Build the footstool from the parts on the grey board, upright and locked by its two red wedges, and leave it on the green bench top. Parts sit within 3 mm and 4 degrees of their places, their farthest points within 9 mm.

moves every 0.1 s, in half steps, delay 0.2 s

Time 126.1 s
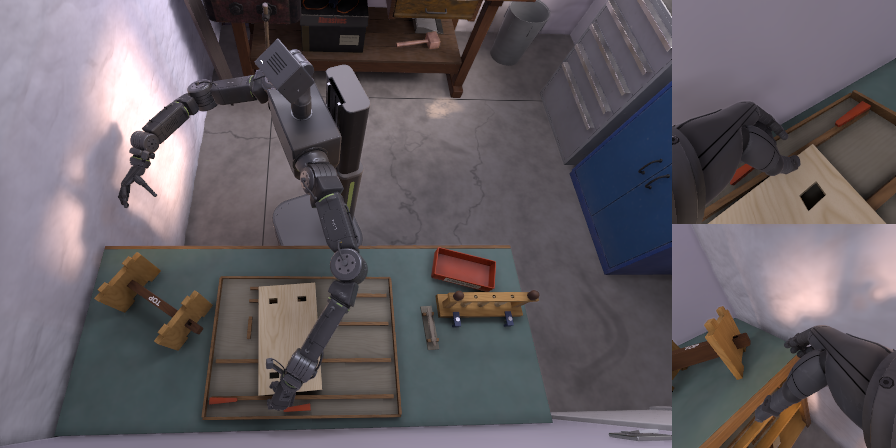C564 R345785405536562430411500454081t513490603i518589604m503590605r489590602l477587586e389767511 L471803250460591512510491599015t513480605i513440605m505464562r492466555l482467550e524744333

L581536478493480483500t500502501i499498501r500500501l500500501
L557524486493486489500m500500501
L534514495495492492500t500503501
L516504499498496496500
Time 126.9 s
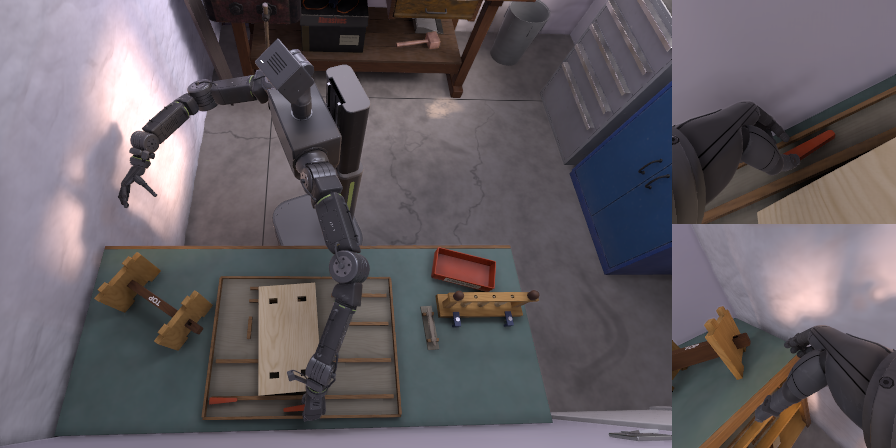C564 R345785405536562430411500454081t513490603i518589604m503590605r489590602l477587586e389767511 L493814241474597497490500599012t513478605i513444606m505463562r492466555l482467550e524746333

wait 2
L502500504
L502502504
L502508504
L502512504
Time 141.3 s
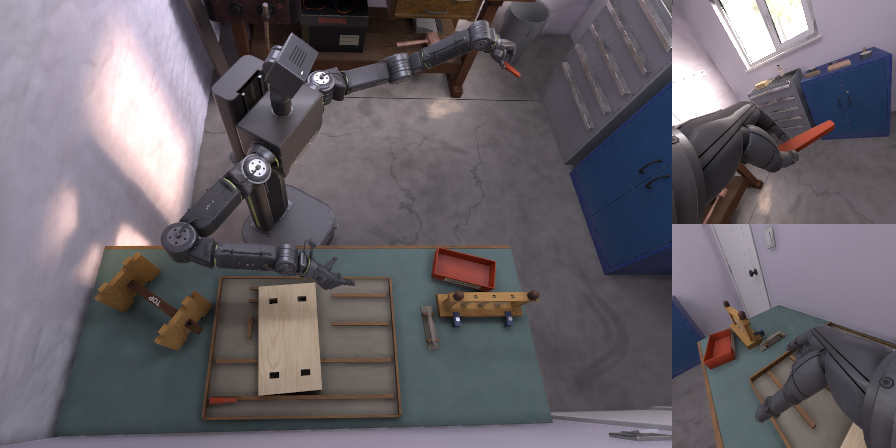C564 R522772338563565543555501417060t512489603i513587604m505536562r492534556l482532550e406739347 L672733529541590486421528446006t514473604i513447606m505463555r492464549l482466545e572743528

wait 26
R496500498t500502501i500499500
R489502491500504502500t500511501i500494501 L498498500
R478506480500508506500t500516502i500489501 L498500498
R461510461499512510500t500511501i500490500 L500500496502500500500
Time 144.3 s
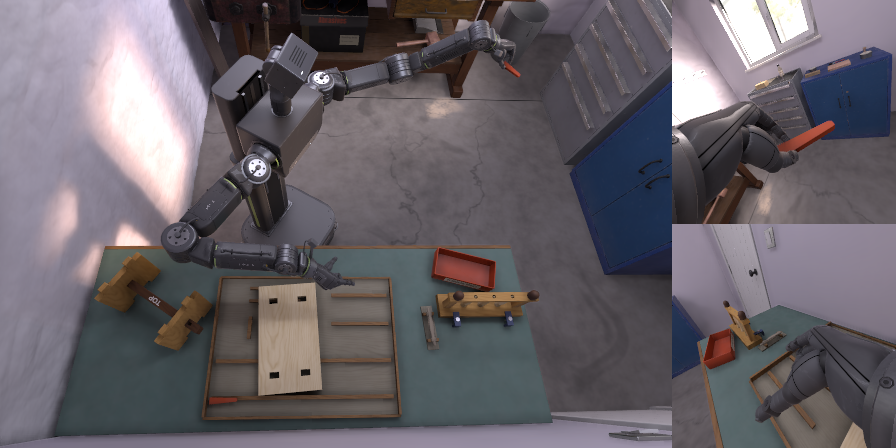C564 R521772338563565543555501417058t512490603i513585605m505536562r492534556l482532550e406739347 L672733529541590486421529446006t514474604i513447606m505463555r492464549l482466545e572743528

R445516442497516516500t500510500 L502502494
R426524422496522522500t500509499i500493499 L503502492504500500500
R413530409496524526500t500509499i500491499 L503502492
R404532399494526529500t500509500i500489500 L503502490504502500500
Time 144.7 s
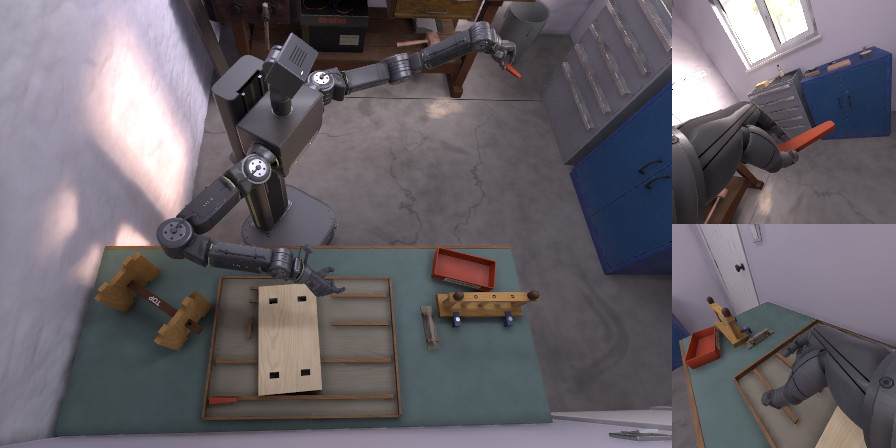C564 R515774330562569538549504413036t513506605i513573606m505536562r492534556l482532550e403737349 L672734528541590487421529447006t514474604i513447606m505463555r492464549l482466545e572743528

R400534396494524531500t500503500i500496500 L505502490504502500500
R398536398492522531500t501512498i501489498m500500498r500500498l500500498 L505502488506502498500
R398536398492520531500t500501500i500498500m500501500r500500499l500501500 L505502488
R396538400491516533500t500503500i500495500e498498502 L505504490504500500500
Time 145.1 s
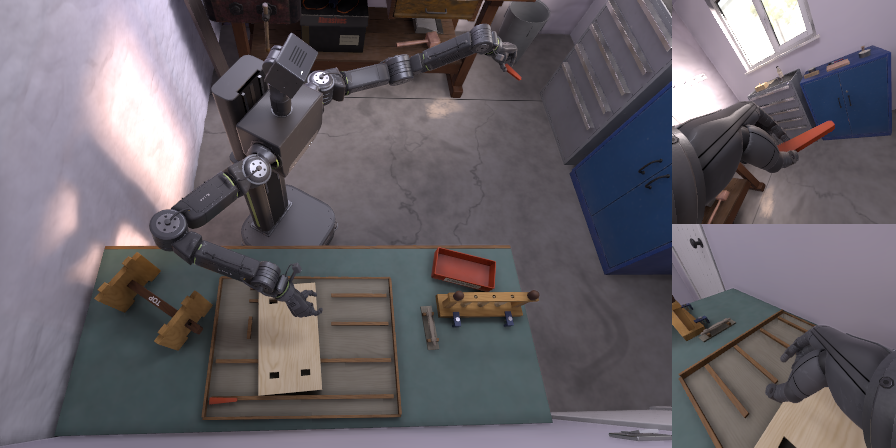C564 R499780313554580527535509407022t513515604i513563605m505536562r492534556l482532550e399732353 L673734526541590489420530448006t514474604i513447606m505463555r492464549l482466545e573743526

R394538400491516533500t500511498i501488498m500500499r500500499l500501499 L505504492504500500500
R394540402490514531500t500499500i500501500m500500501r500500501l500499500 L505504490504500500500
R392540402490512531500l500499500 L503504490504500500500
R392540404490512531500i499508501 L505504490504502500500
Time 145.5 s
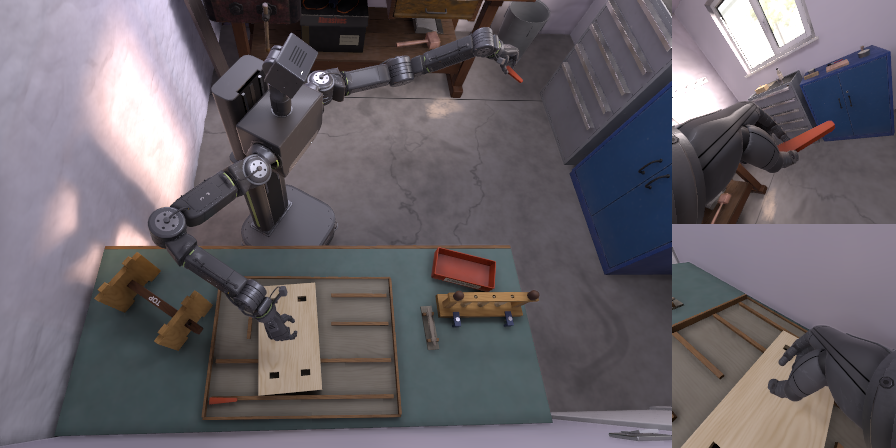C564 R481787295541589519524510403008t513524603i514553604m505537561r492534554l482533549e398731354 L675735524542590491420532449006t514474604i513447606m505463555r492464549l482466545e573743525

R390542404490510531500 L505502490504502500500
R390542406490510529500 L505502490504502498500
R391544408490510529500 L505504492504500500500
R391544408490510529500 L505504492504500500500
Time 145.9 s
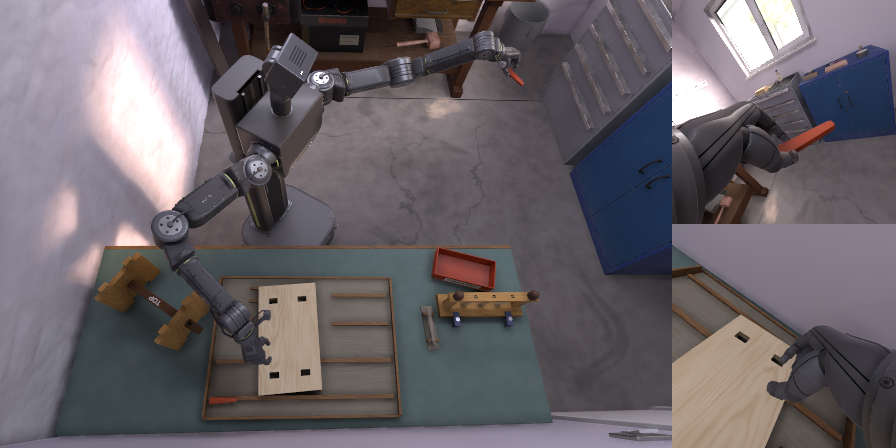C564 R462794279526596512516508402019t513517604i513560605m505537563r492534555l482532550e399731353 L676736522542591493420533450006t514474604i513447606m505463555r492464549l482466545e574742523

R389544410490508529500 L505504490504500500500
R389544410490508527500 L505504490506500500500
R391544414490508525500 L505504490
R400540424490508523500 L504504494504500500500
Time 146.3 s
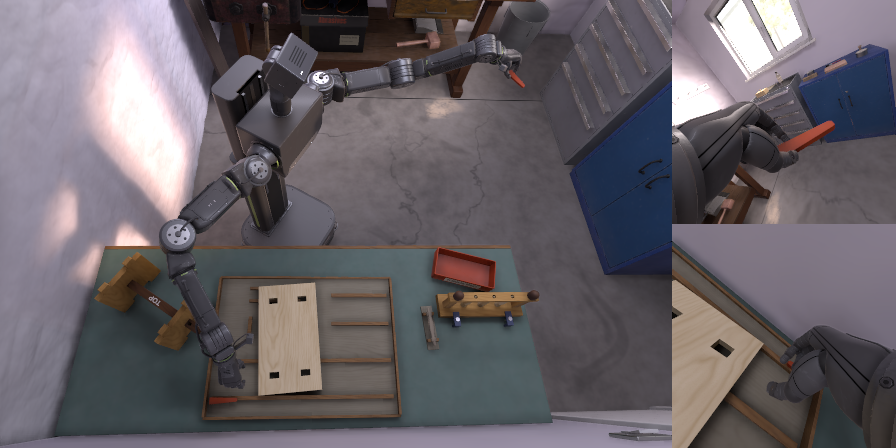C564 R443802263511599507510506401019t513517604i513561605m505537563r492534555l482532550e404736349 L677737520542591495420535451006t514474604i513447606m505463555r492464549l482466545e574742521

R413534435490506521500 L504502494
R434526451491504515500 L502502496502502498500
R453518466493502511500
R475510482496502506500
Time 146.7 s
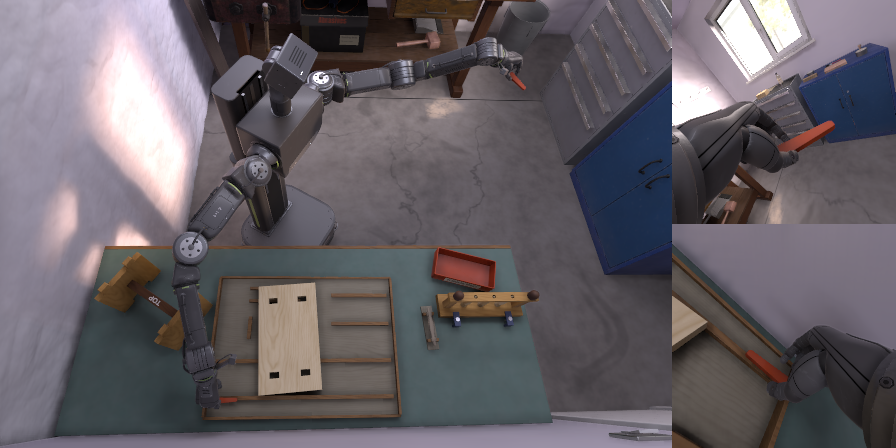C564 R426808250499600502506502400019t513517604i513561605m505537563r492534555l482532550e410743344 L678737519542591498420536452006t514474604i513447606m505463555r492464549l482466545e575742519

L498500502500500500500
R496500498
hold
hold
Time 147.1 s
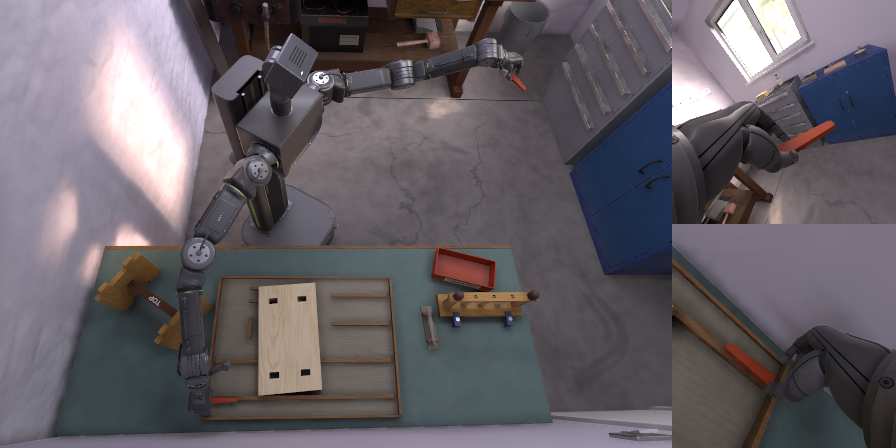C564 R422810246495600500504500400019t513517604i513561605m505537563r492534555l482532550e415748342 L678737518543590498420537453006t514474604i513447606m505463555r492464549l482466545e575742520

hold
R500502502
R498508502
R496518502
R496526504
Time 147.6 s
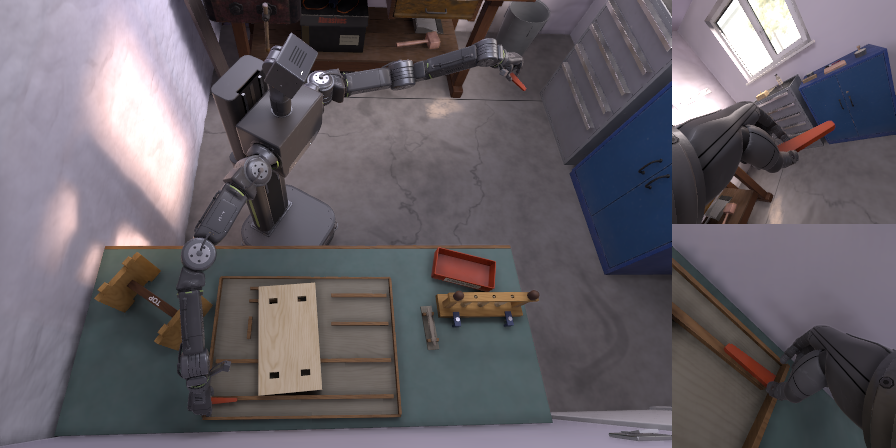C564 R422810246495600500504500400019t513517604i513561605m505537563r492534555l482532550e415748341 L678737518543590498420537453006t514474604i513447606m505463555r492464549l482466545e575742519

R496530504
R498528504
R498522502
R498514502
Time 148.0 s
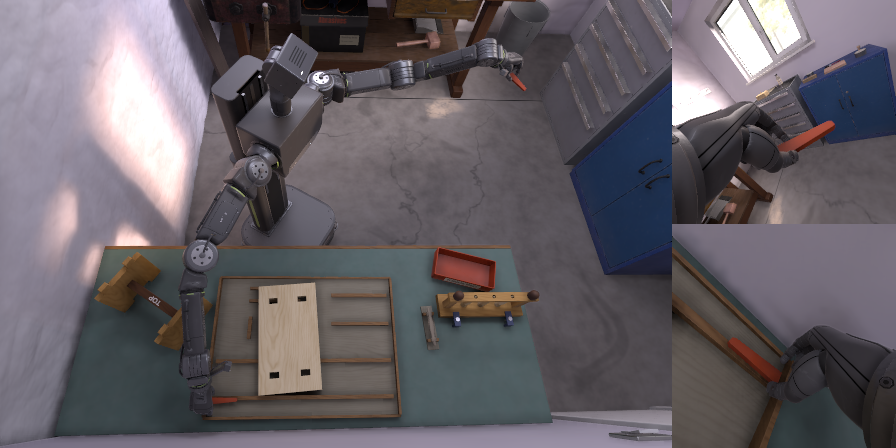C564 R421815246495600500504500400019t513517604i513561605m505537563r492534555l482532550e416750341 L678737518543590498420537453006t514474604i513447606m505463555r492464549l482466545e575742519

hold
R498502502
hold
Rt500502500i500498500
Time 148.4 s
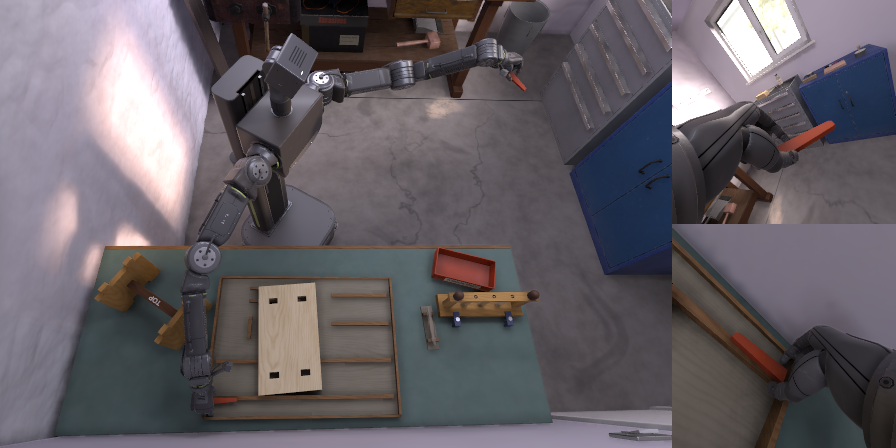C564 R421818246495600500504500400019t513517604i513561605m505537563r492534555l482532550e417752341 L678737518543590498420537453006t514474604i513447606m505463555r492464549l482466545e575742519

Rt500508500i500493500
Rt500505500i500495500
Rt500505499i500495499m500500499r500500499
Rt500500501i500499500m500499500r500499500
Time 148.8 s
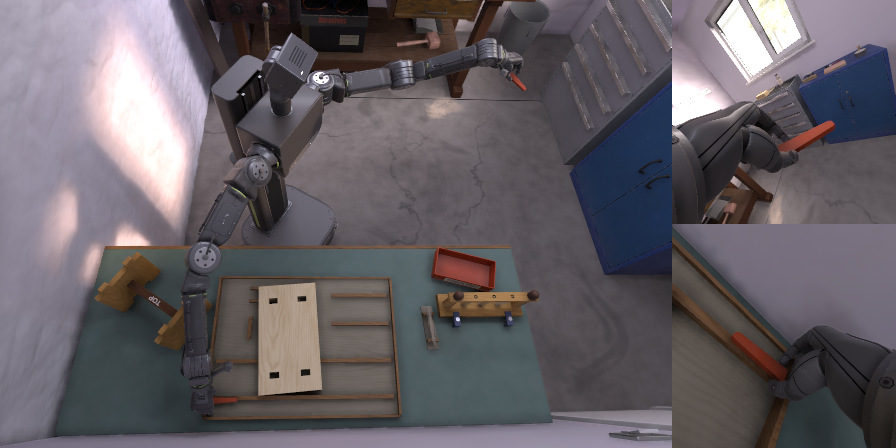C564 R421818246495600500504500400013t513521604i513557605m505537563r492534555l482532550e418752341 L678737518543590498420537453006t514474604i513447606m505463555r492464549l482466545e575742519

Rt500503500i500497500m501500500r500500501
hold
Rt500505500i500496500m500501500r500501500
Rt500502500i500499500m499500500
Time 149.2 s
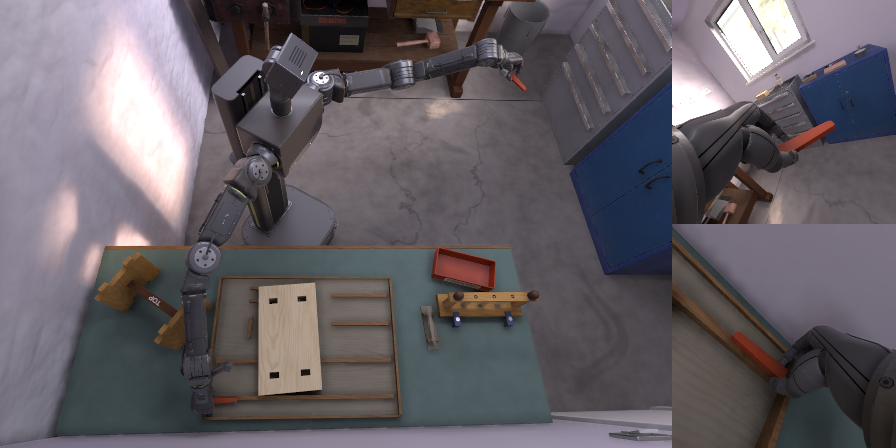C564 R421818246495600500504500400009t513524604i513554605m506536562r492533556l482532550e418752341 L678737518543590498420537453006t514474604i513447606m505463555r492464549l482466545e575742519

Rt500507498i501494498m499500499r500500498l501501499
Rt501512496i502489496m500500497r500500497l501500498
Rt501513496i502488496l501500498
Rt501513496i502488496m500500497r500500498l500500498
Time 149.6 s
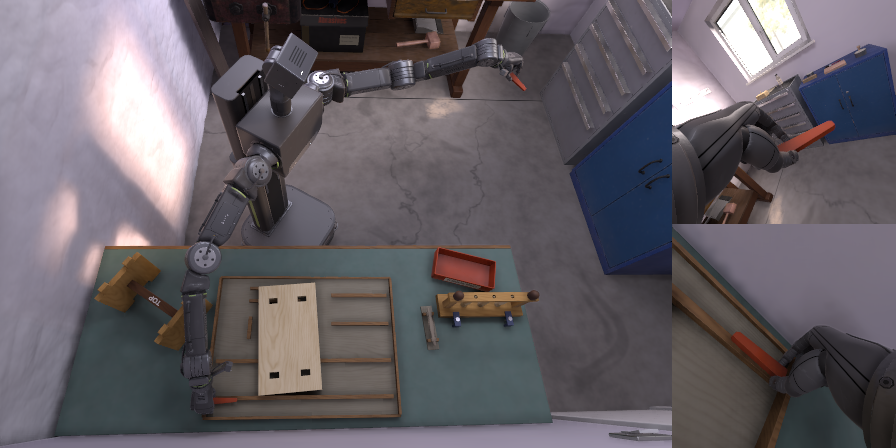C564 R421818246495600500504500400007t513525604i513553605m505537562r492534555l482533549e418752341 L678737518543590498420537453006t514474604i513447606m505463555r492464549l482466545e575742519

Rm500500497r500500498l500500498
Rr500500498
Rm500500497r500500498l501501498
hold
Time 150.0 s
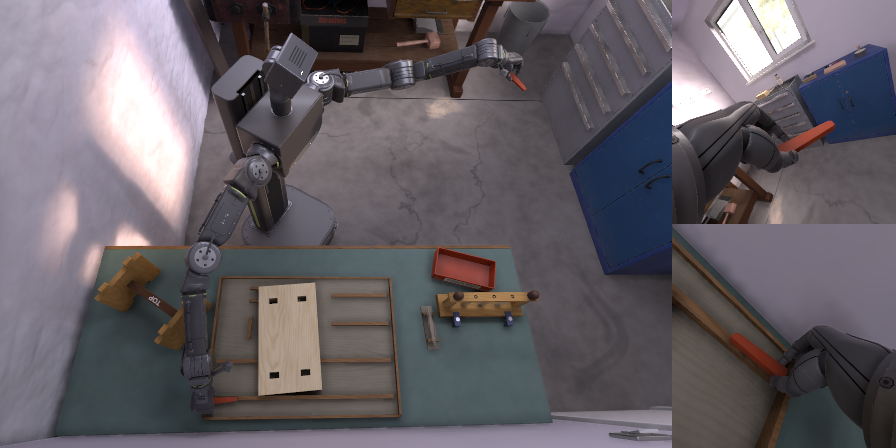C564 R421818246495600500504500400006t513526604i514552605m505537558r492534552l482533547e418752341 L678737518543590498420537453006t514474604i513447606m505463555r492464549l482466545e575742519

Rm500500498r500500498l500501498
Rm500500498r500500498
hold
hold
R500496504t502512496m500501498r500501499l500501499
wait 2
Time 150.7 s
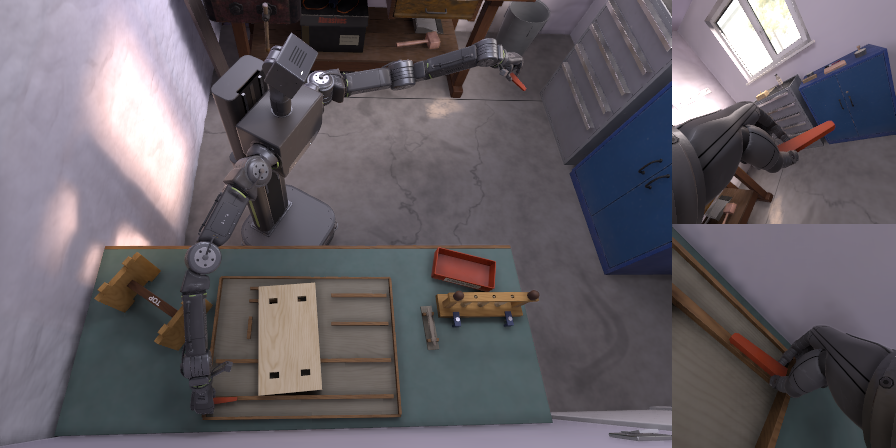C564 R421818246495600500504500400006t513526604i514552605m505537554r492534549l482534544e418752341 L678737518543590498420537453006t514474604i513447606m505463555r492464549l482466545e575742519

hold
Rr499501499
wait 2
R498494502 L500496496504502498500
R500490502 L501490486508506495500
R506480504498496502500 L502480472513512491500
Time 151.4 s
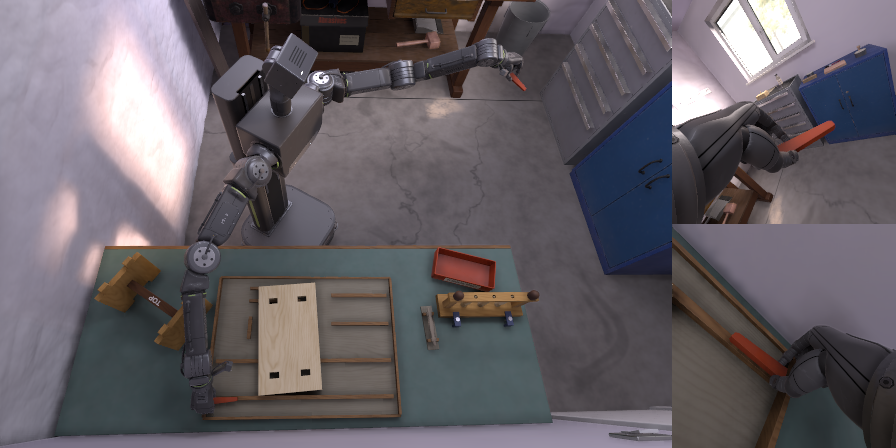C564 R421817247495600500504500400006t513526604i514553605m505538552r491536547l482535543e417751341 L678737518543590498420537453006t514474604i513447606m505463555r492464549l482466545e575742519

R515472507498490504500 L501470460519518488500
R531462514497478508500 L502462448525524484500
R548454520495466510500 L501458438531528482500
R570452529493452515500 L499456432532530479500
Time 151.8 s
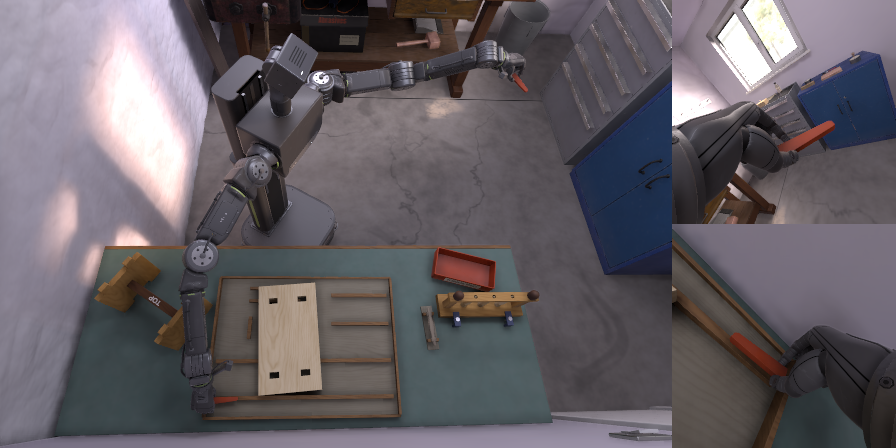C564 R422815247494600500506500400006t513526604i514553605m505538552r491536547l482535543e416750341 L679735514546589502419543460006t514474604i513447606m505463555r492464549l482466545e575743519

R587454535491440517500 L496458428532532477500
R602456542489434519500 L494462424530534478500t500493498
R610456548489430517500 L492464422530536478500
R618454553487428513500 L490468423528536478500t500492498i501509498
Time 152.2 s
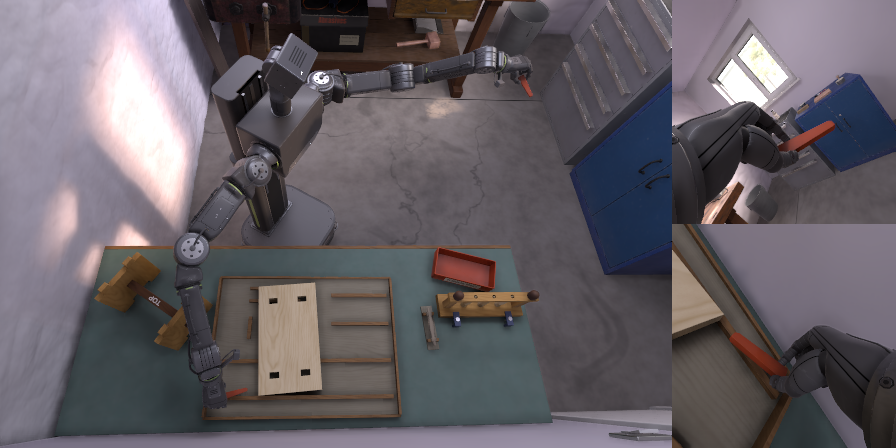C564 R432808250487599494531498405006t513526604i514553605m505538552r491536547l482535543e411743344 L679727503557582509420557483006t514474604i513447606m505463555r492464549l482466545e575744518

R625454558485428509500 L486470421528536478500t501490497i501510497m500499499r500500499l500499499
R629454562482428505500 L482474421526538478500t501489497i501511497m500499498
R632454566482430501500 L478478419526538478500t501488496i502512496r500499498e498508506
R632452570482432497500 L474482420526538478500t501486495i502514495l500500499
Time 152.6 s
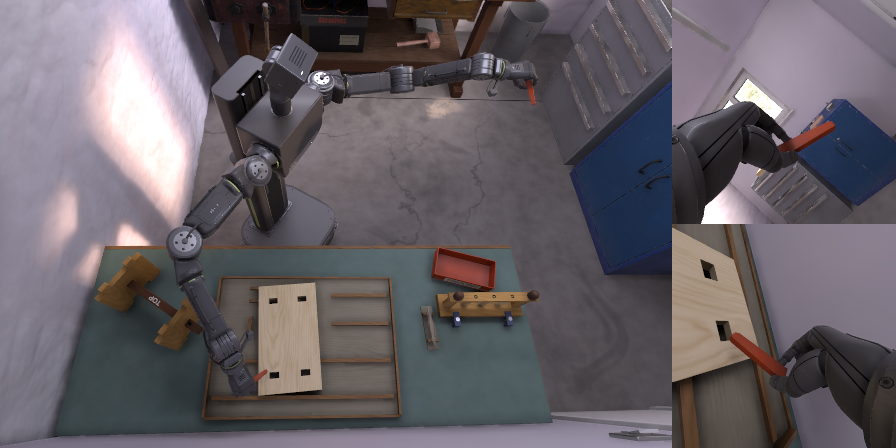C564 R452800258483596480566496425006t513526604i514553605m505538552r491536547l482535543e407739346 L679721489569572510427568511006t513473604i513447606m505463555r492464549l482466544e575746517

R632452574479434494500 L472486420526538478500t501486496m500500499
R630450576479436490500 L468488420524540478500t501487496
R628450578479438486500 L464490421524540478500
R627450582479440482500 L460494421522540478500
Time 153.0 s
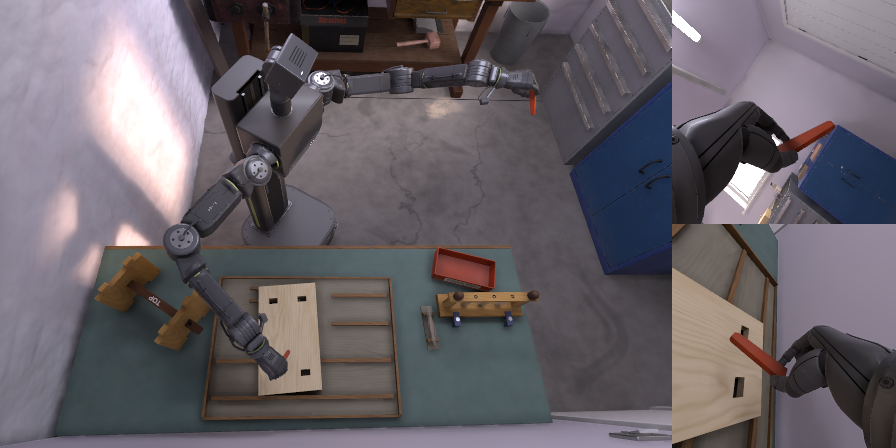C564 R474793268494593464590490458006t513526604i514553605m505538552r491536547l482535543e407738346 L675718475579561504442573537005t513473604i513448605m505462553r492464547l482465543e575747518

R625448585476444480500 L456498421522540478500
R621448589476448476500 L454500421520542476500
R619446591476450474500t503512497i501488496 L450504422520542476500
R616446593476452472500 L446508424518542477500
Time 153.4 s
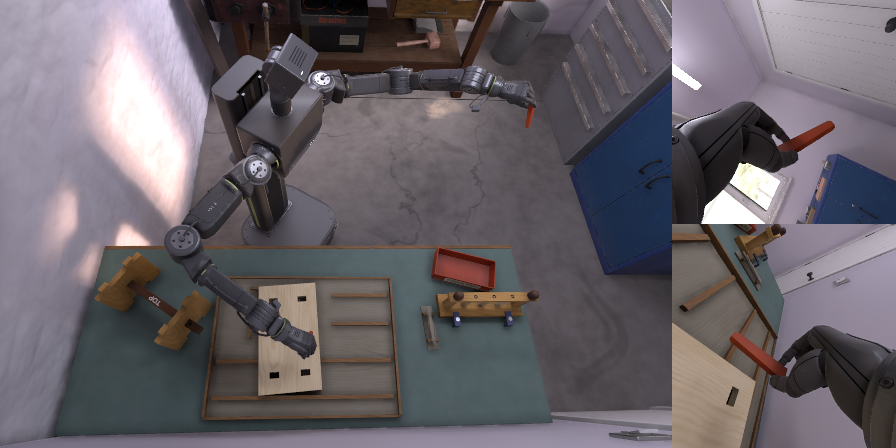C564 R497784281516587454597479493006t513526604i514553605m505538552r491536547l482535543e408740346 L669716460586551493462572558006t513473604i513448605m505462553r492464547l482465543e575749519

R614446595476454470500 L442510426518542477500
R610444598475458466500 L440514426518542477500
R606444602475460464500 L436516429518542477500
R603444606475462462500t500512496 L432520429518542477500
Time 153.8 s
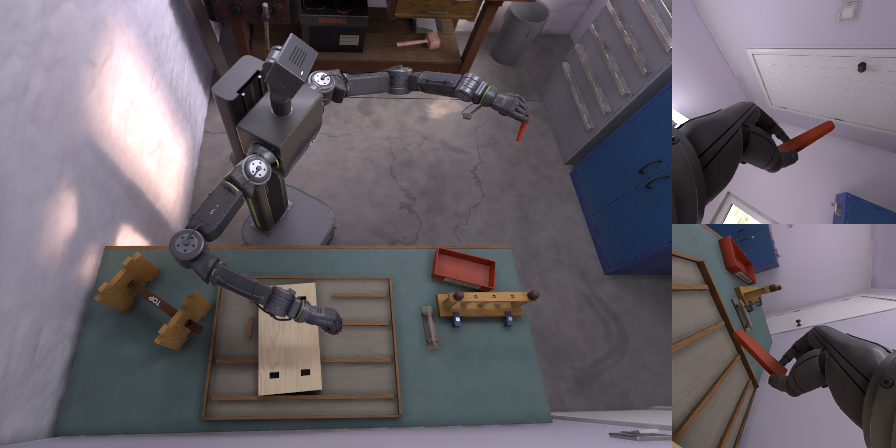C564 R517775296542576450591466524007t515526604i513552605m505538552r491536547l482535543e411743343 L660717446589540478488567573006t513473604i513448605m505462553r492464547l482465543e574750521

R601444608475464460500 L428522431516542477500
R597444611475466458500 L427526434516542475500
R593444609477468458500 L427528436516542475500
R580450600479472460500 L431528443514538477500
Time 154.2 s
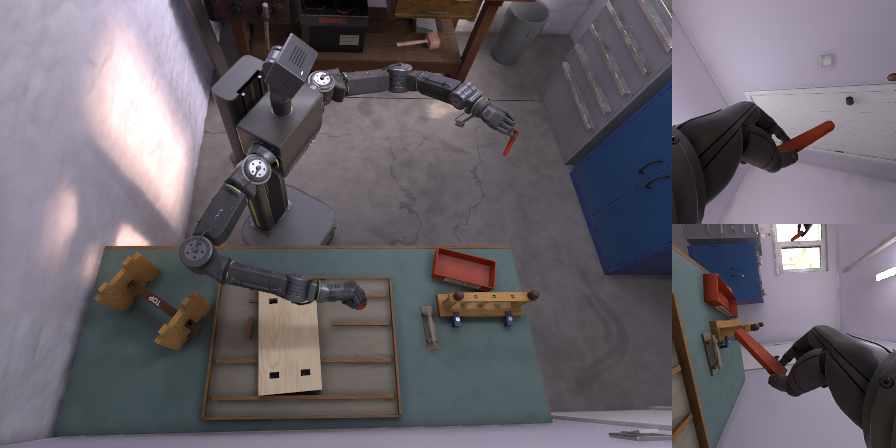C564 R536765313567557452574454549006t515526604i513552605m505538552r491536547l482535543e418747340 L650720433586531460516559579006t513473604i513448605m505462553r492464547l482465543e574748523

R567454587483476463500 L438524451510534479500e502532480
R549464566486482471500 L451520462507526485500e502528480
R534474550490488479500 L464512475505518490500
R518484531t499512496 L479506488504512494500t500490497i501509497
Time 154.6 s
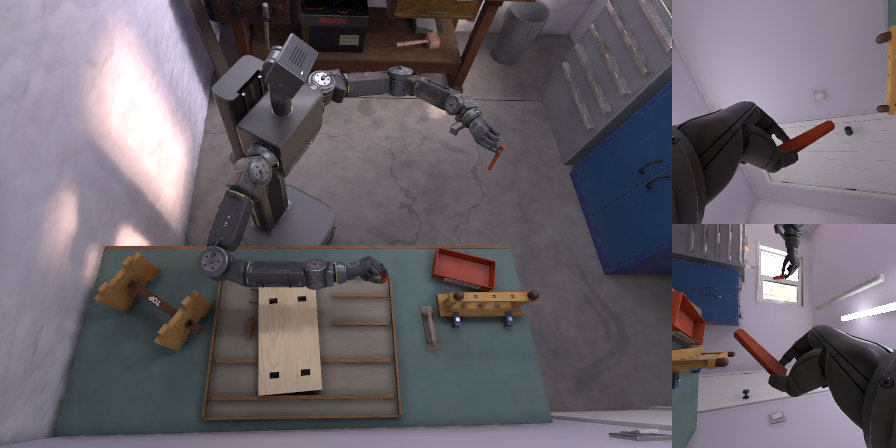C564 R551756331585533460552447567006t515526604i513552605m505538552r491536547l482535543e428759338 L638724422580523444541548578006t513473604i513448605m505462553r492464547l482465543e574752521

Lt500494498i501505498
L496500500m500500501r500501501l500500501
R498500502500498498500 Li501506498m500501502
Lr500501502
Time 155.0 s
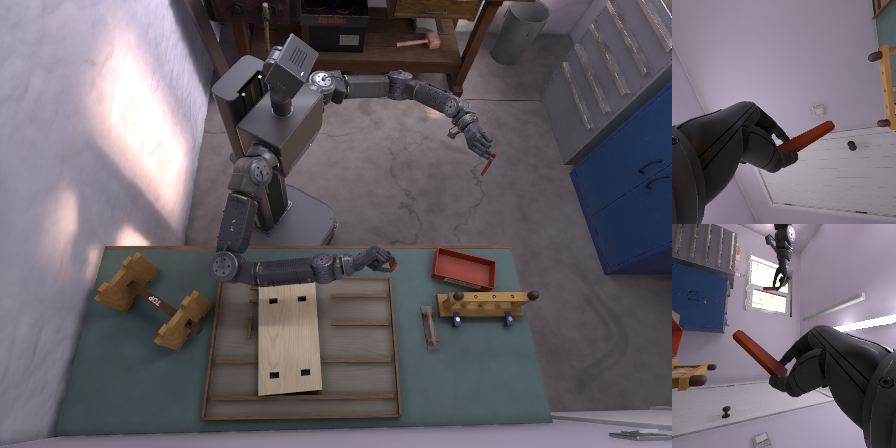C564 R556753337590524463543445571007t514526604i513552605m505538552r491536547l482535543e433766338 L634726418576521438549544575006t513473604i513447605m505462553r492464547l482465543e574754519

R498500500
hold
hold
B500500497
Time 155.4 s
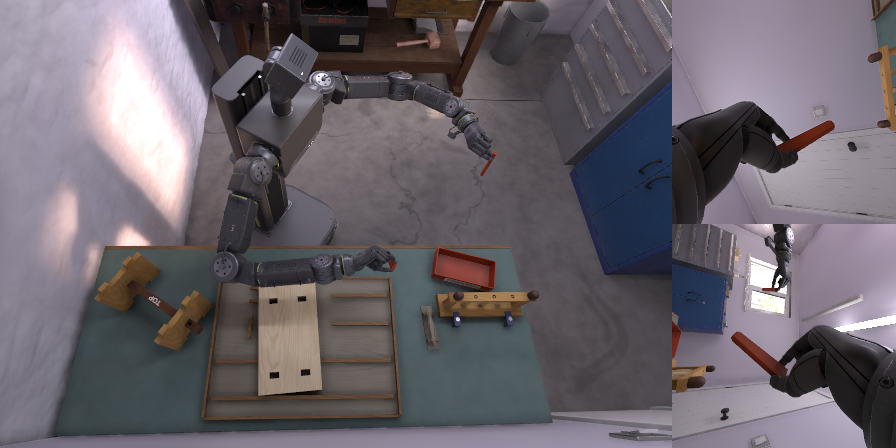C564 R556753337591523464542445572007t513526604i513552605m505538552r491536547l482535543e434768339 L634726418575521438550544575006t513473604i513447605m505463554r492465549l482465544e574755519

B500500489
B499500478
L496498500 B499500466
B499500454
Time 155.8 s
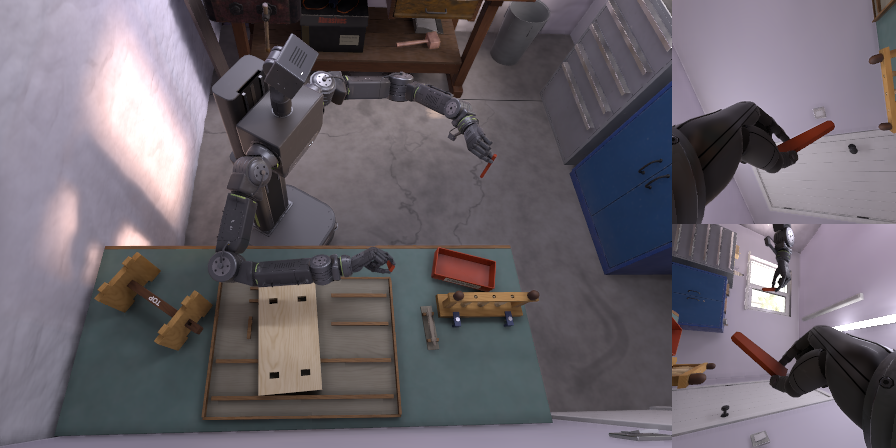C564 R553753335590523462544445571007t513526604i513552605m505538552r491536547l482535543e432768339 L633726415574521436551544574006t513473604i513447605m505463554r492465549l482465544e575755518

B499500444
B498500436
B498500430
B498500424
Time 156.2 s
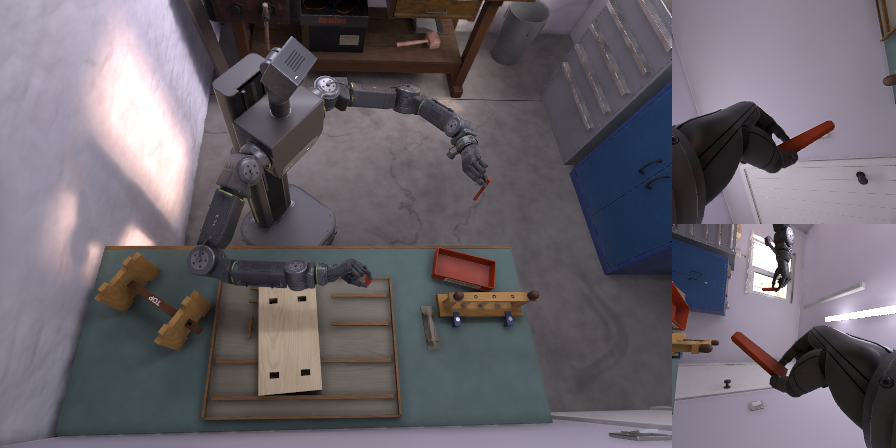C564 R534753324584523450553445564007t513526604i513552605m505538552r491536547l482535543e416768344 L624726391564521426561544566006t513473604i513447605m505463554r492465549l482465544e580755503

B498500421
B498500419
B498500420
B498500422
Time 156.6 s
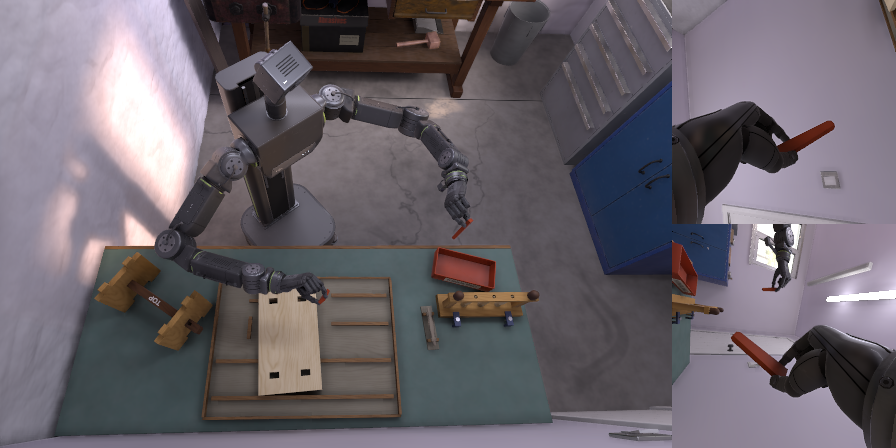C564 R500753311571523433566445551007t513526604i513552605m505538552r491536547l482535543e390768356 L602726357547521414574544551006t513473604i513447605m505463554r492465549l482465544e585755476

B498500427
B499500433
B499500441
B499500450
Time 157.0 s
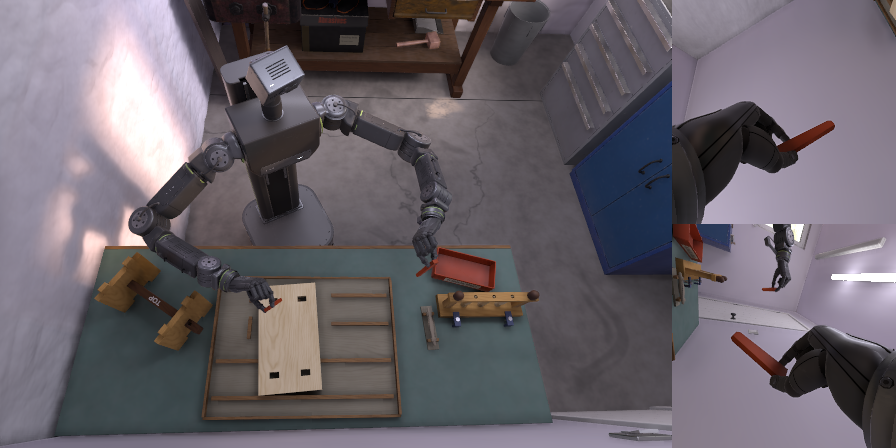C564 R464753306554523419576445535007t513526604i513552605m505538552r491536547l482535543e366768375 L574726328526521406583544533006t513473604i513447605m505463554r492465549l482465544e583755448

B499500461
B499500472
B499500484
B500500493
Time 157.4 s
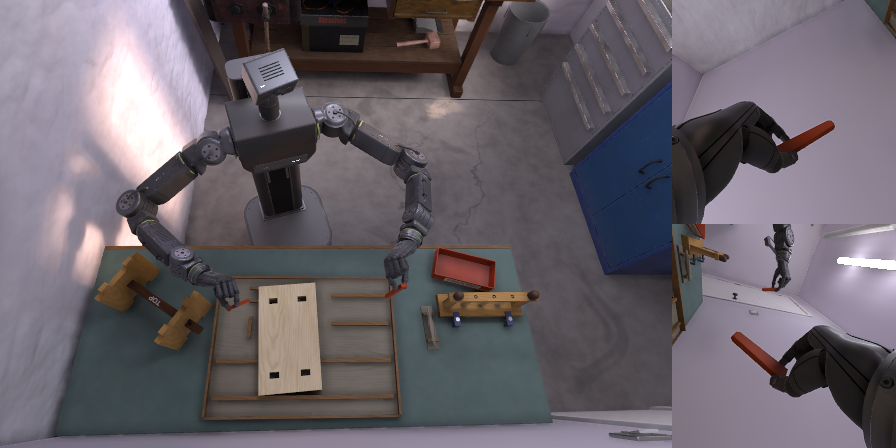C564 R441753307542523412580445524007t513526604i513552605m505538552r491536547l482535543e353768390 L553726314513521403587544522006t513473604i513447605m505463554r492465549l482465544e578755430

B501500491
B501500480
B501500466
B501500455
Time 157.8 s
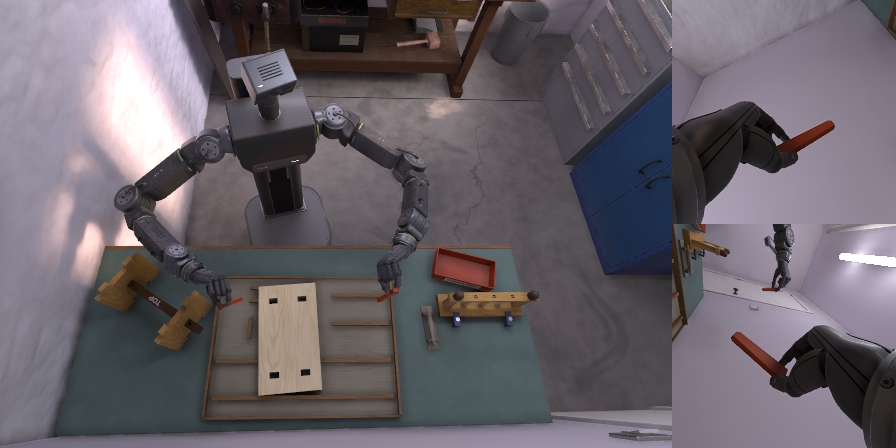C564 R436753308539523411581445521007t513526604i513552605m505538552r491536547l482535543e351768394 L549726311510521403588544519006t513473604i513447605m505463554r492465549l482465544e577755425

B501499445
B502499437
B502499430
B502499424
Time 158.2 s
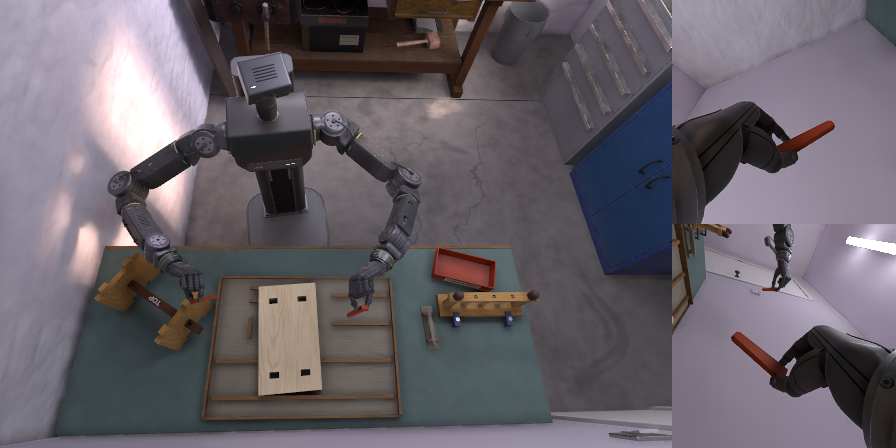C564 R414753311527523406583445510007t513526604i513552605m505538552r491536547l482535543e342768407 L526726299496521402590544506006t513473604i513447605m505463554r492465549l482465544e571755410

B502499421
B503499419
B502499419
B502499421
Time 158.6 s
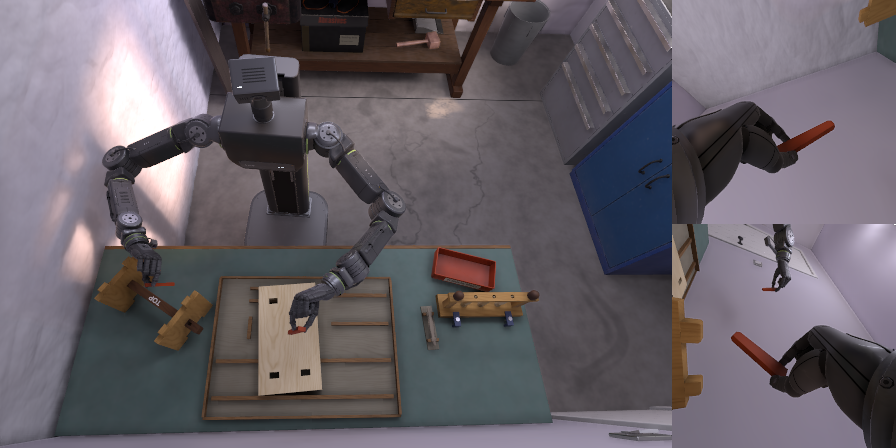C564 R380753324505523403583445492007t513526604i513552605m505538552r491536547l482535543e332768432 L487726287475521406589544486006t513473604i513447605m505463554r492465549l482465544e556755386

B502499426
R502498504500502502500 B502499432
B502499439
B502499448
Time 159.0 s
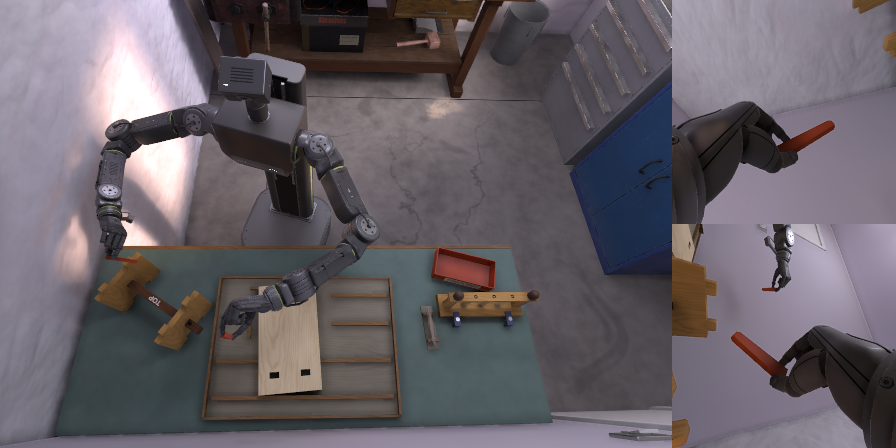C564 R350753343483523404579445473007t513526604i513552605m505538552r491536547l482535543e327768460 L445726284454521413583544467006t513473604i513447605m505463554r492465549l482465544e534755365

R502496502500500500500 B501499459
B501499470
B500500482
hold
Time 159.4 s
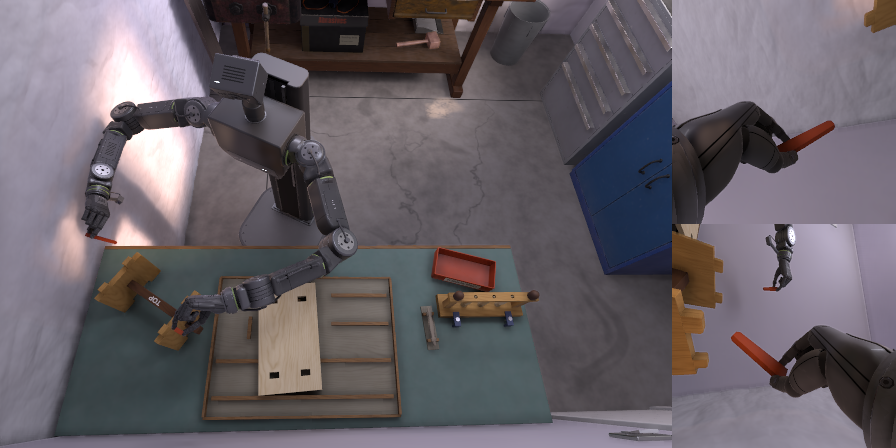C564 R333753359469523408574445461007t513526604i513552605m505538552r491536547l482535543e327767480 L419726287443521421578544455006t513473604i513447605m505463554r492465549l482465544e517754353

hold
hold
hold
R500500502
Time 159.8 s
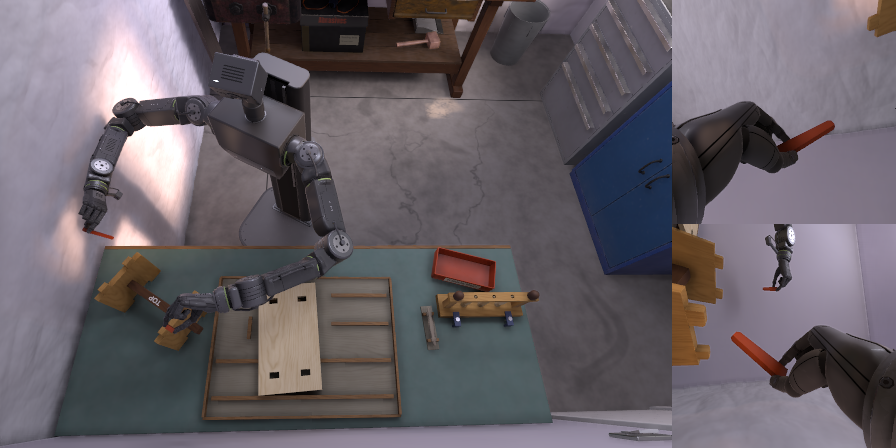C564 R331752362467523408574445460007t513526604i513552605m505538552r491536547l482535543e327767484 L415726288441521422577544454006t513473604i513447605m505463554r492465549l482465544e513754351

hold
hold
hold
R502504498498500502500 L500510504
R504512494498502504500 L499526508
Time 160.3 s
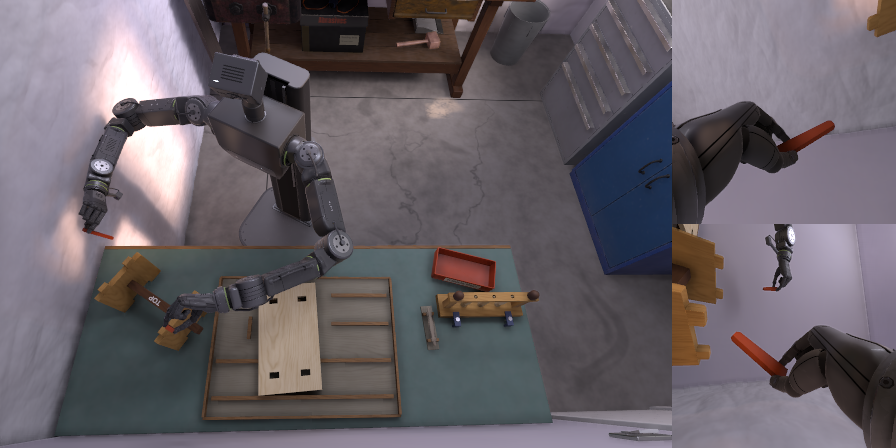C564 R331753362467523408574445460007t513526604i513552605m505538552r491536547l482535543e327767484 L415726288441521422577544454006t513473604i513447605m505463554r492465549l482465544e513755351

R505526486495504508500 L497550512
R506536477493506511500 L495574516500502500500
R508550469491508515500 L493598519
R509560463489508519500 L490618525500504498500e508570519
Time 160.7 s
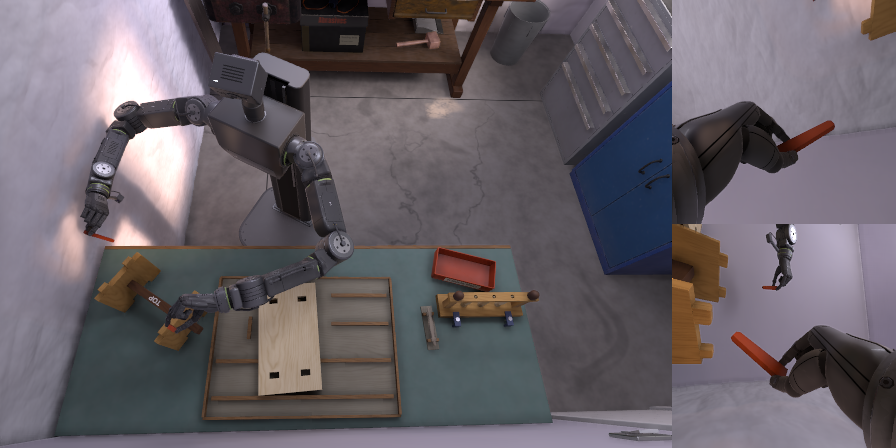C564 R331755360466520408575447460007t513526604i513552605m505538552r491536547l482535543e328769483 L415731289441521422577544454006t513473604i513447605m505463554r492465549l482465544e514757352

R509566459488510521500 L488630527e504578524
R509570457488510521500 L486636529e496586528
R509570457488510521500 L482634531500502500500e487592533
R509568459488510521500 L482630531500502500500
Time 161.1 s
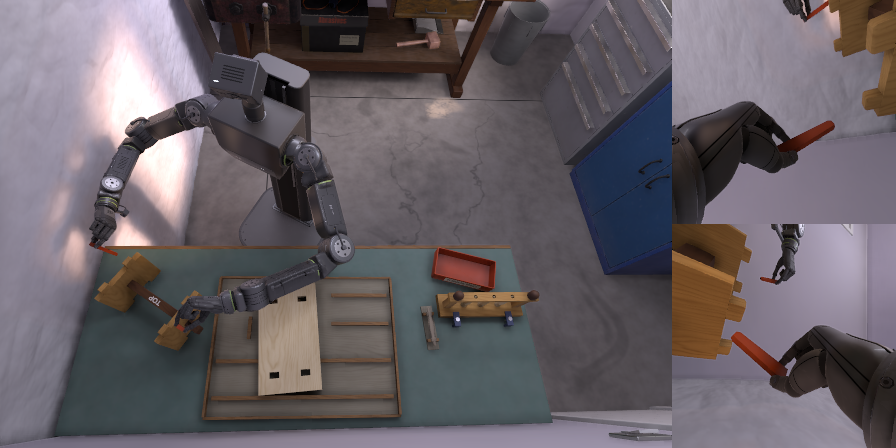C564 R332765353460511409578452460007t513526604i513552605m505538552r491536547l482535543e333782476 L413751292440521423576543452006t513473604i513447605m505463554r492465549l482465544e516768355

R509562463489510519500 L480616530
R508552469491508515500 L482600525500502498500
R506540477493506511500 L485574519
R505528486495506508500 L489552515
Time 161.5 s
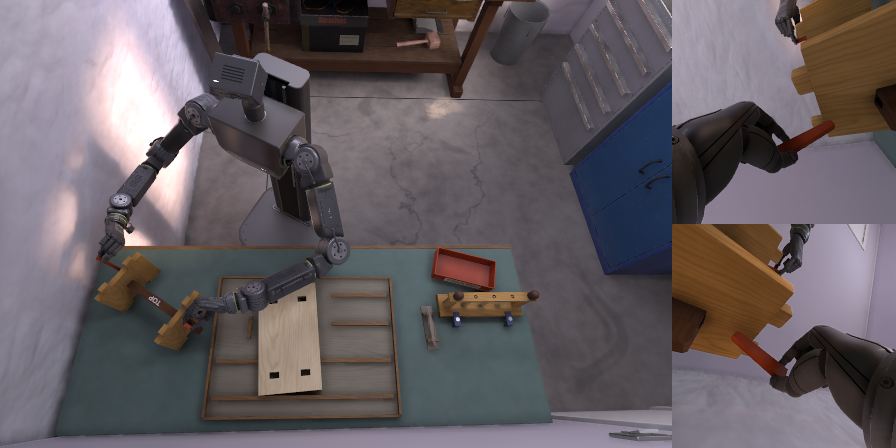C564 R333776346454499411581459459007t513526604i513552605m505538552r491536547l482535543e346800467 L410773297439521424576543451006t513473604i513447605m505463554r492465549l482465544e513783361

R503516492 L495528510
Lt502494499i501506499m500500501l501501501
hold
hold
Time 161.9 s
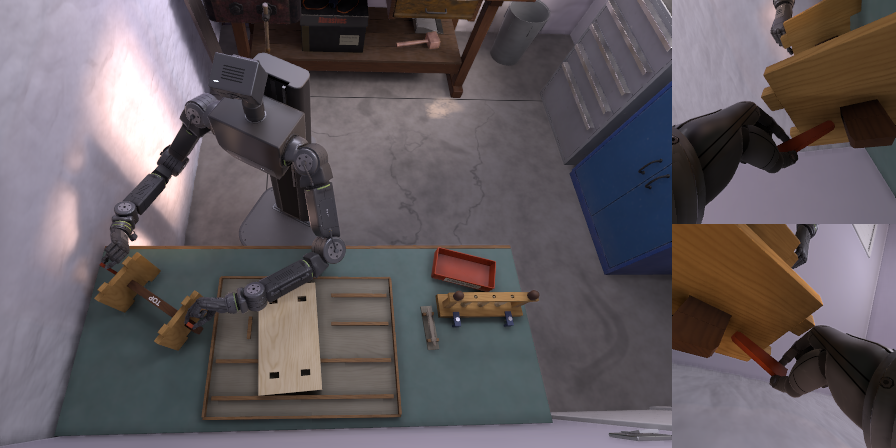C564 R334781343452495412582461458007t513526604i513552605m505538552r491536547l482535543e355807462 L408782299439522424576543451006t513473604i513447605m505463554r492465549l482465544e510791365

hold
hold
hold
Lt499494498
R500496502
